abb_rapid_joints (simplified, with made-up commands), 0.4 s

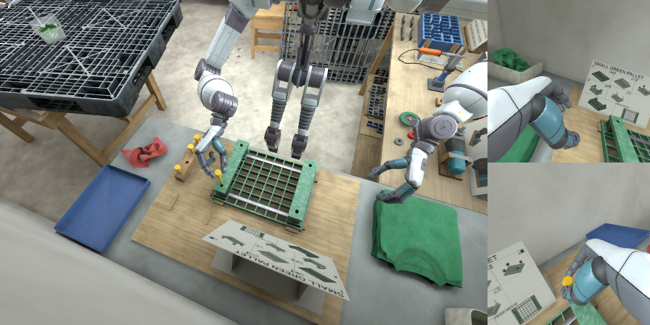R joints 26 32 -28 120 3 -70 103, 686 -142 992, 51 53 -68, 70 -71 -3, 11, tips 22 36 153, 24 79 155, 9 55 79. L joints 53 93 -77 121 4 -16 137, 543 414 992, 32 -63 -71, -89 -46 1, 60, tips 21 -18 153, 30 -98 155, 6 -99 155. Torso joints 555. Base. Camera 1027 136 1726, -48 -23 -85, -37 93 -5
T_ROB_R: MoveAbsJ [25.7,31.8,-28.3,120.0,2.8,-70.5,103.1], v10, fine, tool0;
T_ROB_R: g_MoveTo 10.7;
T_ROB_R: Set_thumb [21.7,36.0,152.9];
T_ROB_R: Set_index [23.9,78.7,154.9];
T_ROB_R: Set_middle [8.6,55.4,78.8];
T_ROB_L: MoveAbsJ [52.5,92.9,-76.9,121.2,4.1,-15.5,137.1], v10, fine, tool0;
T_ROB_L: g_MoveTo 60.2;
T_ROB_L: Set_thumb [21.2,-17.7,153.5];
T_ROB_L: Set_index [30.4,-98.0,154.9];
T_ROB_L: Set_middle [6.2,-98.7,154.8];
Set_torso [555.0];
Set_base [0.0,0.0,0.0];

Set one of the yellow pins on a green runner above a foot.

T_ROB_R: MoveAbsJ [24.7,31.5,-28.3,118.8,2.2,-68.8,103.2], v50, fine, tool0;
T_ROB_R: g_MoveTo 0.0;
T_ROB_R: Set_thumb [24.4,48.0,149.8];
T_ROB_R: Set_index [25.5,67.4,151.6];
T_ROB_R: Set_middle [8.6,56.2,78.9];
T_ROB_L: g_MoveTo 60.8;
T_ROB_L: Set_thumb [21.2,-17.5,153.5];
T_ROB_L: Set_index [30.4,-97.2,154.9];
T_ROB_L: Set_middle [6.2,-98.7,154.7];
Set_base [0.0,-0.1,0.0];
